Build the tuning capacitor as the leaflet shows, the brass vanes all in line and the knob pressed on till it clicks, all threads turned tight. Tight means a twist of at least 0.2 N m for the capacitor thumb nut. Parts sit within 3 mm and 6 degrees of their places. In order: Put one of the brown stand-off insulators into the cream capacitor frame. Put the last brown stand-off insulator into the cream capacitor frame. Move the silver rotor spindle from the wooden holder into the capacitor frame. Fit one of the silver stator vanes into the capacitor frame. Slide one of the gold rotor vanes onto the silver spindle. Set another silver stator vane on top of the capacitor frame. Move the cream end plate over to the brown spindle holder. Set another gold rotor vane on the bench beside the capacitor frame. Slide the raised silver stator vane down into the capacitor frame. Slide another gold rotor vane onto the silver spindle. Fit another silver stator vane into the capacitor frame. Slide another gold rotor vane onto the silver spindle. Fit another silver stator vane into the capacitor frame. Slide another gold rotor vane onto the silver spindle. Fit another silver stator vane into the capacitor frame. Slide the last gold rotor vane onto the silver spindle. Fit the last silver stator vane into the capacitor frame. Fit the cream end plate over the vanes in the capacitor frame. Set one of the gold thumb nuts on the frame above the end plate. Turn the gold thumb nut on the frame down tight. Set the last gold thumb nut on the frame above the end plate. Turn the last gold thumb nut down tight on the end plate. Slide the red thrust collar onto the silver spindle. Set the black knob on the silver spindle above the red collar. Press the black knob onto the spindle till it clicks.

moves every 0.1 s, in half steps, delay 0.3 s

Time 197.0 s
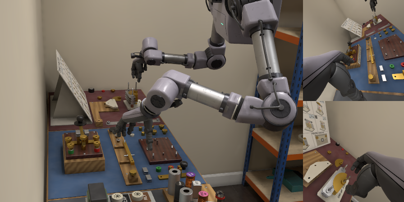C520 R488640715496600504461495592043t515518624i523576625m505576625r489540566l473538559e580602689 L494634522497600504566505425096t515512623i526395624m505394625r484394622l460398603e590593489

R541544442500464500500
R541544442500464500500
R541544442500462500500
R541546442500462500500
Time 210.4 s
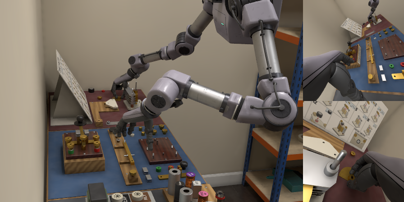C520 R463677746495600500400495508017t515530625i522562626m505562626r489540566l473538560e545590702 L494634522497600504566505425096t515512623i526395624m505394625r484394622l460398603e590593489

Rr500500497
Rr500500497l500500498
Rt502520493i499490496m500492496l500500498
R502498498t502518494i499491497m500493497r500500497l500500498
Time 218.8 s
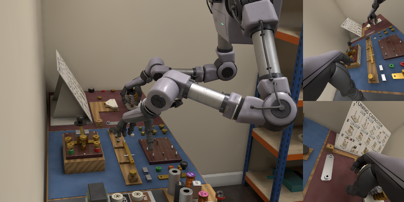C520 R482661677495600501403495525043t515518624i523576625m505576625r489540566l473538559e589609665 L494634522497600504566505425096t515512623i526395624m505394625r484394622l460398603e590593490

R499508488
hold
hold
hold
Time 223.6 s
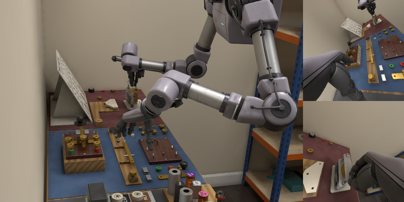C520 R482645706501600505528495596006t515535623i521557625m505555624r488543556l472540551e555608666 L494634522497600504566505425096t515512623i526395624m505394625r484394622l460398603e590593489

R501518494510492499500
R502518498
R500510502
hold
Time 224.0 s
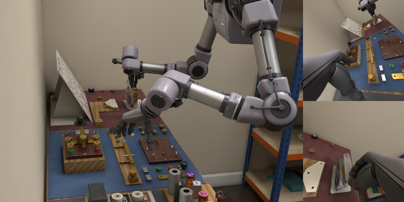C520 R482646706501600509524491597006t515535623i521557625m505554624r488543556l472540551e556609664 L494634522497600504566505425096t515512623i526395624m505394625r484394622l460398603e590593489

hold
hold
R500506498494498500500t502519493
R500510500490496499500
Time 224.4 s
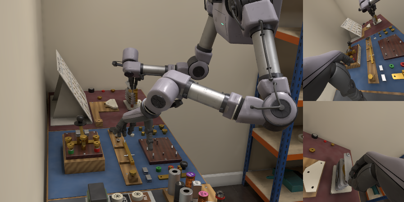C520 R482648706501599511523489597006t515535623i521557625m505554624r488543556l472540551e557609663 L494634522497600504566505425096t515512623i526395624m505394625r484394622l460398603e590593489

R500512500494500499500
R500512498498506498500
R500510498500504500500
R500508498502498500500
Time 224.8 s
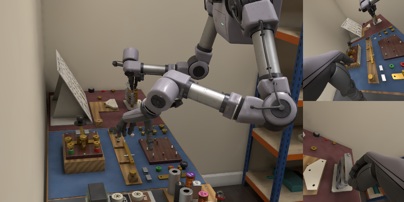C520 R482650706501600507522492597006t515535623i521557625m505554624r488543556l472540551e557609664 L494634522497600504566505425096t515512623i526395624m505394625r484394622l460398603e590593489

R502506498
hold
hold
hold
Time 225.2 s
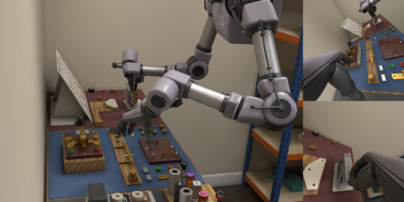C520 R482651706502600508523492597006t515535623i521557625m505554624r488543556l472540551e556609664 L494634522497600504566505425096t515512623i526395624m505394625r484394622l460398603e590593489

R500508498504500502500t502517494
R500514496508500503500
R502512496508500503500
hold
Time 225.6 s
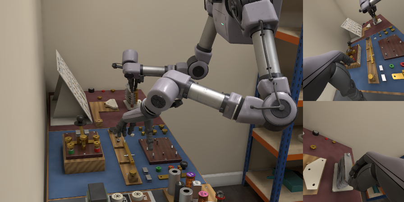C520 R482652706502600509523491597006t515535623i521557625m505554624r488543556l472540551e557609664 L494634522497600504566505425096t515512623i526395624m505394625r484394622l460398603e590593489

hold
R500500498t501513496i499491497m500494497
Rt500505499i500497499m500498499
Rt500499500i500501500m500501500
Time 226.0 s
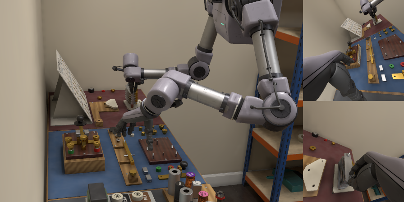C520 R482654706500599513523487596006t515535623i521557625m505554624r488543556l472540551e557609662 L494634522497600504566505425096t515512623i526395624m505394625r484394622l460398603e590593489

hold
Rt500499500m500501500
Rt500499500i500500499m500501500
Rt500497500i500502500m500503500
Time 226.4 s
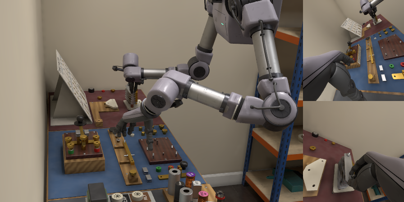C520 R482653706500599513523487596008t515534624i521559625m505555624r488543556l472540551e557609662 L494634522497600504566505425096t515512623i526395624m505394625r484394622l460398603e590593489

Rt500494500i501506500m500509500r500499503l500499502
Rt500495500i501507500m500510500r500498506l501498505
Rt500498501i501507500m500507501r500497507l501498506
Ri500502500m500502501r500498506l500498506
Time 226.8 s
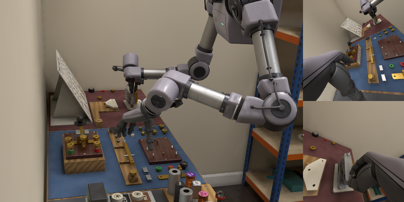C520 R482654706500599513523487596011t515532624i522560625m505557624r488543556l472540551e557609662 L494634522497600504566505425096t515512623i526395624m505394625r484394622l460398603e590593489

Rr500499504l500499504
R500498500i500498500r500500503
hold
Rt500499500l500500501
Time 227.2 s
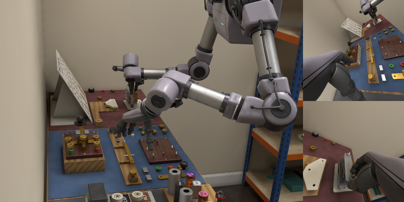C520 R482654706500599513523487596024t515528625i522567625m505566625r489540563l473538557e557609662 L494634522497600504566505425096t515512623i526395624m505394625r484394622l460398603e590593489

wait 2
R500480500t500497500i500503500m500503500
R498462496498496500500t500494500i501506500m500506500
R481458484496482498500t500491500i501509500m500509500
R465468469494470499500t500489499i501511500m500511500
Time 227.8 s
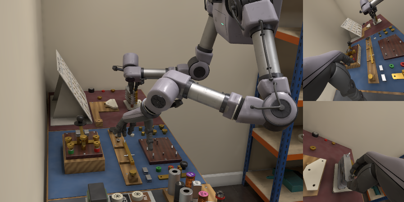C520 R482653706500599513523487596023t515528625i522566625m505566625r489540566l473537559e557609662 L494634522497600504566505425096t515512623i526395624m505394625r484394622l460398603e590593489

R463482467492470499500t500489499i501511500m500511500
R474494476494476499500t500488500i501511500m500511500
R487500489496486500500t500488500i501511500m500511500
R496500496t500488500i501511500m500512500
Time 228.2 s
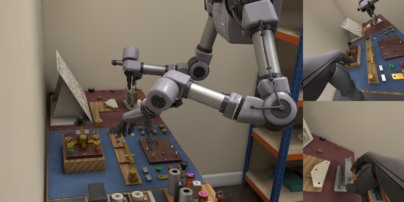C520 R478645702499599510511490599040t515519625i523575625m505575625r489540566l473537560e557609661 L494634522497600504566505425096t515512623i526395624m505394625r484394622l460398603e590593489

Rt500489500i501511500m500512500
R500500500t500489500i501511500m500511500
Rt500489500i501508501m500511500
Rt500492499i501508500m500508500
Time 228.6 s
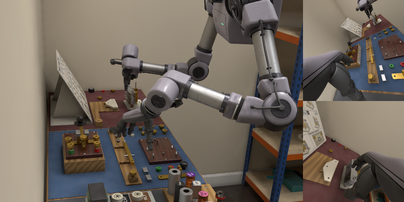C520 R475645699498600507499493600065t515507624i524587625m505587625r489540566l473537560e556609659 L494634522497600504566505425096t515512623i526395624m505394625r484394622l460398603e590593489

hold
R500502498
hold
hold
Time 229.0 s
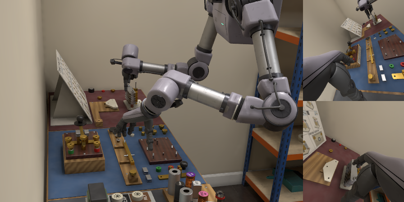C520 R475644699498600507500493600096t515492624i526602626m505603626r489540566l473537560e556609659 L494634522497600504566505425096t515512623i526395624m505394625r484394622l460398603e590593489

hold
B501499500
B503491500
B508477500
B513463500
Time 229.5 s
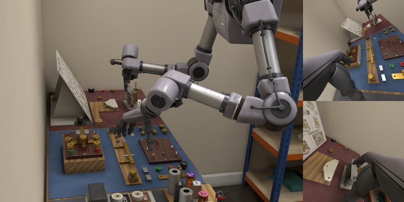C520 R475645698498600507500493600096t514490623i526602626m505604626r489540566l473537560e556609659 L494634522497600504566505425096t515512623i526395624m505394625r484394622l460398603e590593489

B515455500
B514457500
B511467500
B506482500
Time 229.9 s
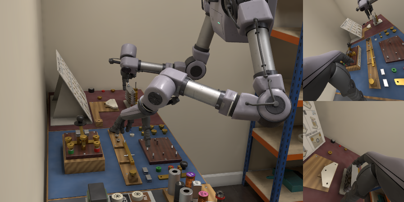C520 R472645706498600507500493600096t514490623i526602626m505604626r489540566l473537560e553609667 L491634530497600504566505425096t515512623i526395624m505394625r484394622l460398603e586593498

hold
hold
hold
hold
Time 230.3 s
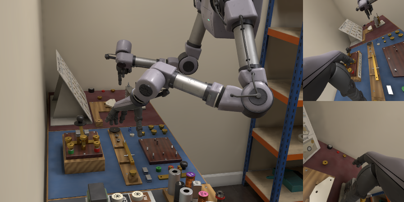C520 R465644723498600507500493600096t514490623i526602626m505604626r489540566l473537560e547609682 L485634546496600504566505425096t515512623i526395624m505394625r484394622l460398603e581593513

hold
hold
hold
hold
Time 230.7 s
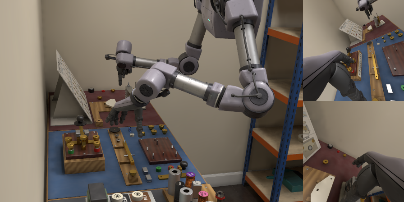C520 R466645721498600507500493600096t514490623i526602626m505604626r489540566l473537560e548609682 L486634545497600504566505425096t515512623i526395624m505394625r484394622l460398603e581593512

R491520493498492500500
R480544482496484498500
R474562474496478498500
R470566472494476499500
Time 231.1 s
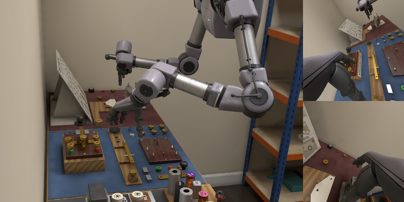C520 R466645721498600507500493600096t514490623i526602626m505604626r489540566l473537560e548609682 L486634545497600504566505425096t515512623i526395624m505394625r484394622l460398603e581593512

R472560476494478499500
R478546482496482498500
R489526489
R498508496500496500500
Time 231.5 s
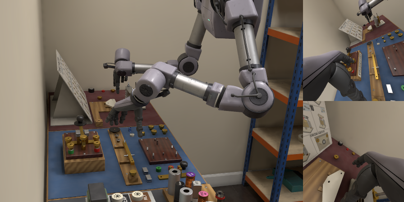C520 R461657716499600503485497599096t514490623i526602626m505604626r489540566l473537560e546609679 L486634545497600504566505425096t515512623i526395624m505394625r484394622l460398603e581593512

hold
hold
hold
hold
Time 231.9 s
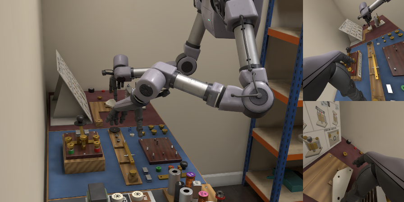C520 R458663714500600501476499597096t514490623i526602626m505604626r489540566l473537560e545609677 L486634545497600504566505425096t515512623i526395624m505394625r484394622l460398603e581593512

hold
Rt501496499i501507497m500502499r500500501
Rt501488495i502517492m500510495r500501513l500499506
Rt501479489i503524486m500520488r499525541l499508529
Rt500478485i503524483m500522485r495571543l492543545
Rt500484488i502518484m500519485r492588522l483584519
Ri501505492m500512490r494569497l484577497
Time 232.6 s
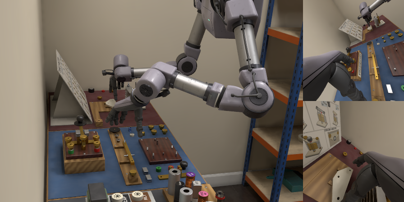C520 R458663714500600501476499597096t515482621i526610623m505610623r489540573l473537563e545609678 L486634545497600504566505425096t515512623i526395624m505394625r484394622l460398603e581593512

Rt500497497i501505494m500506495r497527491
Rr499510493
Ri500499502m500498502r500500501l501497503
R500504500t500504503i499493506m500494505r500496504
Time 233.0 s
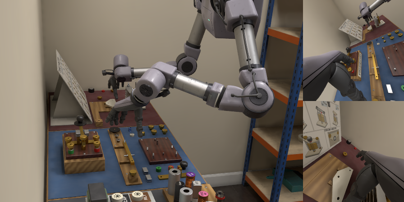C520 R458663714500600501476499597096t515463608i529630607m505631607r482623608l458611597e545609678 L486634545497600504566505425096t515512623i526395624m505394625r484394622l460398603e581593512

R500508500t500507506i499489509m500491508r501491509l501496505
R500508500t500510509i499493505m500489509r501491508l501496504
R498508500t500507507i499495504m500495504r500496504
R498508500t500502502i500496503m500495504r500497502
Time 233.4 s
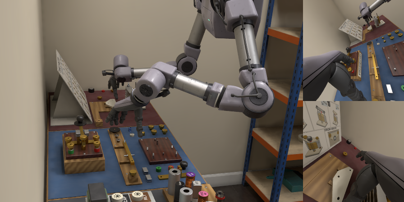C520 R458664714500600501476499597096t515463607i529629608m505631608r482629606l457618591e545609678 L486634545497600504566505425096t515512623i526395624m505394625r484394622l460398603e581593512

R500508500t500502501i500498501m500499500
Rt499504502i500498501m500498501
R500502500t500499500i500499501m500499501
Rt500502501i500501500m500501500
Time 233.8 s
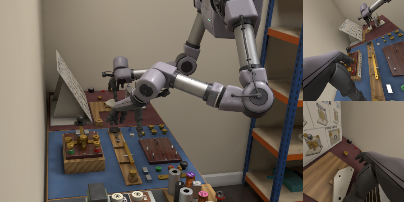C520 R458666714500600501476499597096t515472615i528620615m505621616r482621613l458612596e545609677 L486634545497600504566505425096t515512623i526395624m505394625r484394622l460398603e581593512

R500500500t500508504i500496502m500497501
Rt500500499i500499501m500499501
Rt500501500i500498501
Rt500507503i500496502m500498501
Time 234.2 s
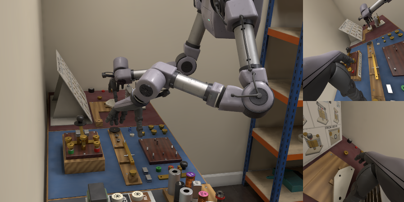C520 R458666714500600501476499597096t515473616i527619616m505620617r482620613l458612596e545609677 L486634545497600504566505425096t515512623i526395624m505394625r484394622l460398603e581593512

Rt500497499i500501500m500501500
Rt500496498i500502499m500501500
hold
hold
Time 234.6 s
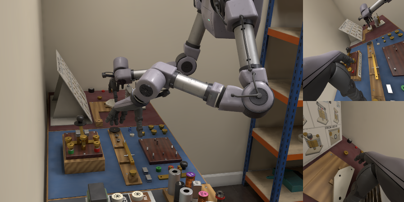C520 R458666714500600501476499597096t515478618i527616617m505619618r482620613l458613596e545609678 L486634545497600504566505425096t515512623i526395624m505394625r484394622l460398603e581593512

R500498498
hold
hold
hold
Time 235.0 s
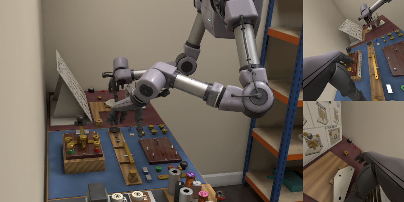C520 R458666714500600501476499597096t515475617i527618616m505620618r482620613l458613596e545609678 L486634545497600504566505425096t515512623i526395624m505394625r484394622l460398603e581593512

R500522500
R502544502
R502548502
R500540500
R500524500
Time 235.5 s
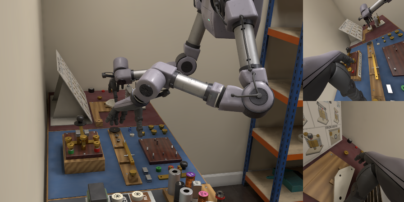C520 R458668714500600501476499597096t515474617i527618616m505620618r482620613l458613596e544609677 L486634545497600504566505425096t515512623i526395624m505394625r484394622l460398603e581593512

hold
hold
hold
Rt500502501i500499501m500497502r500498501l500498501
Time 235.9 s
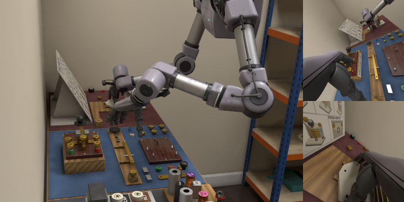C520 R458676714500600501476499597096t515474617i527618616m505620618r482620613l458613596e543608677 L486634545497600504566505425096t515512623i526395624m505394625r484394622l460398603e581593512

Rt500506502i499495503m500494504r501495504l501495503
Rt500509504i499492505r501492506l501495504
Rt500510504m500494503r501490506l501495503
Rt500499499i500498501m500494503r501494503
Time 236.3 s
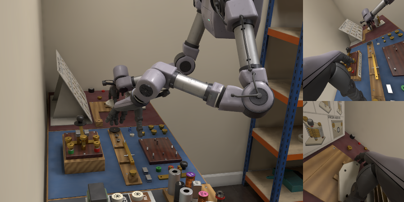C520 R458676714500600501476499597096t515475617i527618617m505618619r483619614l458611597e543609677 L486634545497600504566505425096t515512623i526395624m505394625r484394622l460398603e581593512

Rt500499500m500499500r500496502
Rt500506502i500496501m500498500
Rt500515505i500494502m500498499
Rt500516505i500493503m500497501
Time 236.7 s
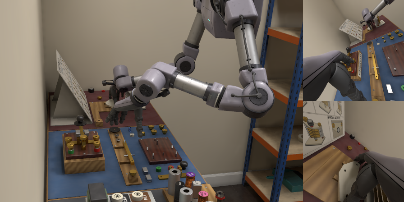C520 R458676714500600501476499597096t515479618i527614620m505612622r484609620l460604602e543609677 L486634545497600504566505425096t515512623i526395624m505394625r484394622l460398603e581593512

Rt500516504i499489505m500492503r500499501l500499501
Rr500497501l500498502
Rt501514503
Rt501513503i499487504m500491502
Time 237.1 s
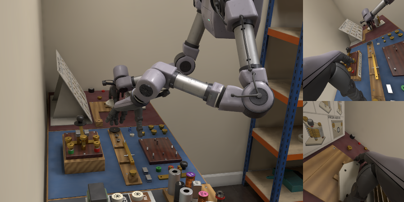C520 R458676714500600501476499597096t514482620i527614619m505614621r484608621l460604602e543609677 L486634545497600504566505425096t515512623i526395624m505394625r484394622l460398603e581593512

R498498500
R490482503
R482460505500498500500
R486434505500488500500
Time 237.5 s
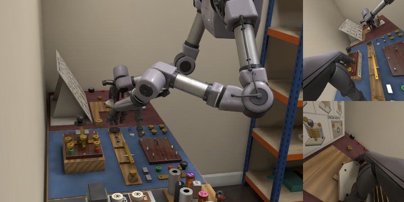C520 R458676714500600501476499597096t515484620i527614620m505614622r484606622l461601604e543609677 L486634545497600504566505425096t515512623i526395624m505394625r484394622l460398603e581593512

R498420502500474500500
R510430503500458500500
R514448503500446500500
R516458503500440500500t500511502i499486505m500490502
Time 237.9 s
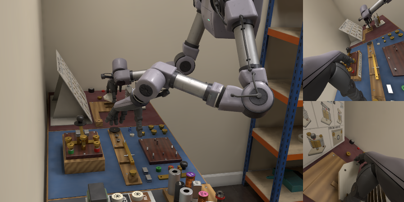C520 R456668714500600501472499596096t515484620i527614619m505614622r484606622l461601604e543609678 L485634545497600504566505425096t515512623i526395624m505394625r484394622l460398603e581593512

R516462503500438500500
R516462503498438500500
R514462503498438500500
R514462503500438500500
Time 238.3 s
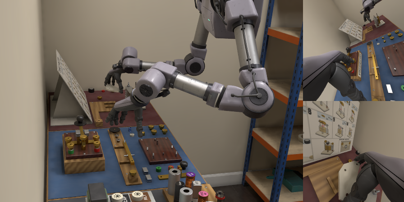C520 R459654715500600501433499575096t515484621i527615619m505614622r484606622l461601604e555610684 L486634545497600504566505425096t515512623i526395624m505394625r484394622l460398603e581593512

R516462503500438500500
R516464503498438500500
R516468505498438500500t499510502i499485505
R514472505498438500500
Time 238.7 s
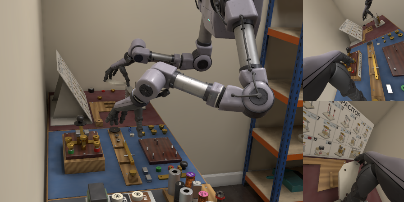C520 R462646715499600501406499535096t516484621i527615619m505614622r484606622l461601604e566608698 L486634545497600504566505425096t515512623i526395624m505394625r484394622l460398603e581593512

R514476505498438498500
R516482505500438498500
R515486507500440500500
R514492505498440500500
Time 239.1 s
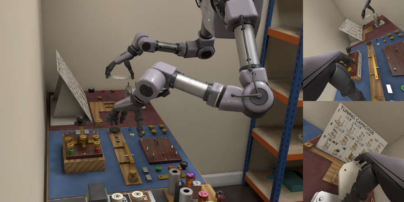C520 R466639715499600500401499487096t515484621i527615619m505614622r484606622l461601604e572598721 L486634545497600504566505425096t515512623i526395624m505394625r484394622l460398603e581593512

R515496507498438498500
R515500507498438498500
R515504507498440498500
R515510507500440498500t499510502i499484506
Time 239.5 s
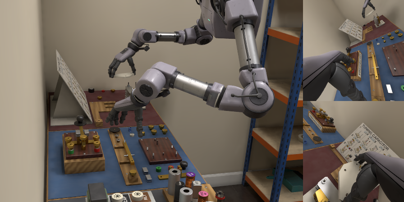C520 R469637716499600501414499449096t515484621i527615619m505614622r484606622l461601604e570583738 L486634545497600504566505425096t515512623i526395624m505394625r484394622l460398603e581593512

R515512507500438500500
R514514505500438498500
R515516507500440498500
R512518505500440498500
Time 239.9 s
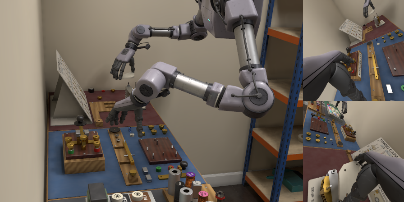C520 R473638717499600500453499412096t515484621i527614620m505614622r484606622l461601604e564579742 L486634545497600504566505425096t515512623i526395624m505394625r484394622l460398603e581593512

R514518505500440498500
R512514503500448498500
R510512503500458498500
R506508503502474498500
